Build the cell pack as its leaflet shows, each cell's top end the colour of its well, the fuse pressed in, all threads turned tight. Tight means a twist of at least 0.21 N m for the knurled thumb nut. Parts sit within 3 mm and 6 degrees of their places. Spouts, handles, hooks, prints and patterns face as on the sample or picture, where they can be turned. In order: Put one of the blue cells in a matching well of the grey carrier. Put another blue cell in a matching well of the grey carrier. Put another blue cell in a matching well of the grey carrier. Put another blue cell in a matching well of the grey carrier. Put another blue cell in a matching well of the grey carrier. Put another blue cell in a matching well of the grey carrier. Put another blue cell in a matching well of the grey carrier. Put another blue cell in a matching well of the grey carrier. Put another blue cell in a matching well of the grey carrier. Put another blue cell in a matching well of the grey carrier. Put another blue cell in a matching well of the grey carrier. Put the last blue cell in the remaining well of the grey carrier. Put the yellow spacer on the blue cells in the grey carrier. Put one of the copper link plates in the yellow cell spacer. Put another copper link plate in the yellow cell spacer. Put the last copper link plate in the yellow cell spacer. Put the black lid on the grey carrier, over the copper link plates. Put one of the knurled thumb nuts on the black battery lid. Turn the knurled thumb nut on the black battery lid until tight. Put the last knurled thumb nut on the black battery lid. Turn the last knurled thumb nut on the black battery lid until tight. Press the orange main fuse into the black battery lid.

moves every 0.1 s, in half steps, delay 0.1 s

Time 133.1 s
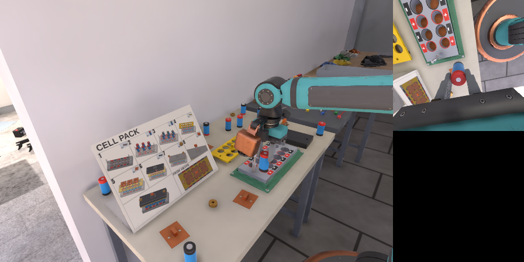C528 R554615416499600499573500432031

R528530602
R515542571
R507544537
R503530510
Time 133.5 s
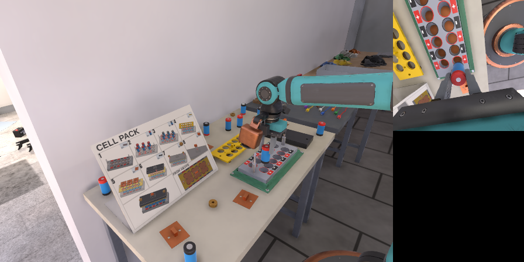C528 R559621432500600500573500432031

R500516500
hold
hold
hold
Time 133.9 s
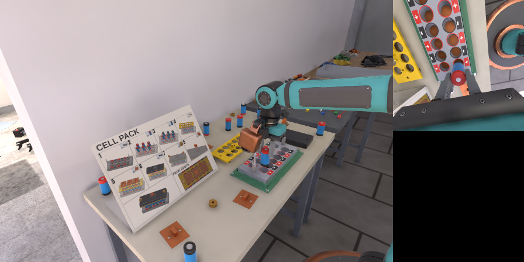C528 R559624433500600500573500432031

R502514499
R504528498
R504538498
R502534499
R501530497
